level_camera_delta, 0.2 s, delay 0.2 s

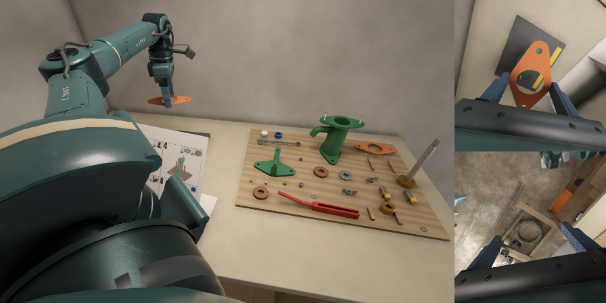R 489 187 -205, 0 100 0, -58 0 81, 110. L -191 336 674, 0 100 0, 10 0 -99, 75. Base. Head 54 40. Camera 558, 0 64 76, 100 0 0

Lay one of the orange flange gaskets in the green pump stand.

R500500500 L494545502500513500495 B500500500 E500500
